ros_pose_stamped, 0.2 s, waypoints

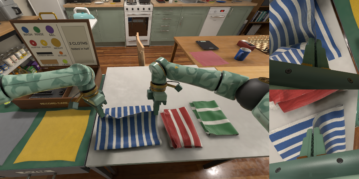R 468 -101 844, -36 0 -93, -93 -7 36, 2. L 455 157 842, -20 -18 -96, 58 77 -27, 2. Base. Head 0 46. Camera 181 0 1294, 70 0 -72, 0 -100 0
right_pose: {position: {x: 0.4682, y: -0.1009, z: 0.8438}, orientation: {x: 0.719, y: -0.671, z: -0.133, w: 0.123}}
right_gripper: {position: 0.0019}
left_pose: {position: {x: 0.4552, y: 0.1567, z: 0.8423}, orientation: {x: -0.321, y: -0.937, z: 0.120, w: 0.067}}
left_gripper: {position: 0.0019}
base: {forward: 0.0000, left: 0.0000, turn_left: 0.000}
head: {pan: 0.000, tilt: 0.800}

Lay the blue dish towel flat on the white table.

right_pose: {position: {x: 0.4839, y: -0.0990, z: 0.8312}, orientation: {x: 0.719, y: -0.669, z: -0.142, w: 0.126}}
right_gripper: {position: 0.0000}
left_pose: {position: {x: 0.4707, y: 0.1593, z: 0.8308}, orientation: {x: -0.277, y: -0.952, z: 0.101, w: 0.079}}
left_gripper: {position: 0.0000}
base: {forward: 0.0000, left: -0.0001, turn_left: 0.000}
